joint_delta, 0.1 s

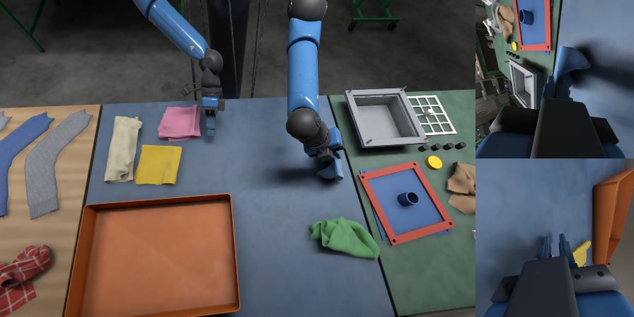R joints -53 -18 88 -45 -51 -13, 360 -48 41, 68 0 -73, 73 -1 68, 20. L joints -4 6 78 -44 -89 6, 471 342 121, 1 69 -72, -1 -72 -70, 6. Torso joints 840. Base. Camera 738 10 704, -39 5 -92, 0 100 6

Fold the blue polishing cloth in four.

L485504486502497518501 B500500500
